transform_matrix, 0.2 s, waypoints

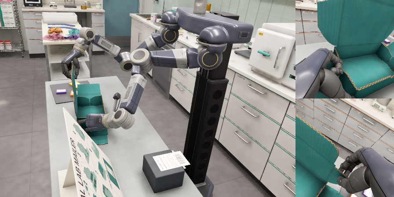R 635 -143 1027, -8 25 -97, 99 14 -5, 4, tips 17 33 124, 24 52 125, 6 51 124, -10 43 56, -22 42 51. L 561 87 890, -9 -75 -65, -98 19 -8, 85, tips 15 12 122, 21 -42 64, -3 -134 118, -10 -38 59, -24 -74 109. Base. Camera 692 1060 1519, -33 -83 -46, -94 34 7
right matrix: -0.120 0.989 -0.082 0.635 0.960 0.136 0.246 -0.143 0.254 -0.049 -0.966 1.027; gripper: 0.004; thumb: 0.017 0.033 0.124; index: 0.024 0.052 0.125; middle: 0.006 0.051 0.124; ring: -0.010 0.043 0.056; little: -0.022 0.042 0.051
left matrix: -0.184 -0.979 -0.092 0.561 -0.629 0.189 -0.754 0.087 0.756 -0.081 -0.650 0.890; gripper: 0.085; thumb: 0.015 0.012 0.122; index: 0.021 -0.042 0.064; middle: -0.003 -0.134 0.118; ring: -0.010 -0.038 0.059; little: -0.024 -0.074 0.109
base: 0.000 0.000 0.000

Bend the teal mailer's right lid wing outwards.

right matrix: -0.120 0.989 -0.082 0.636 0.960 0.136 0.246 -0.143 0.254 -0.050 -0.966 1.026; gripper: 0.030; thumb: 0.015 0.018 0.124; index: 0.025 0.070 0.125; middle: 0.006 0.069 0.125; ring: -0.010 0.041 0.059; little: -0.022 0.041 0.054
left matrix: -0.175 -0.979 -0.105 0.560 -0.628 0.193 -0.754 0.087 0.758 -0.066 -0.648 0.885; gripper: 0.071; thumb: 0.013 0.009 0.123; middle: -0.001 -0.124 0.123; little: -0.034 -0.078 0.109
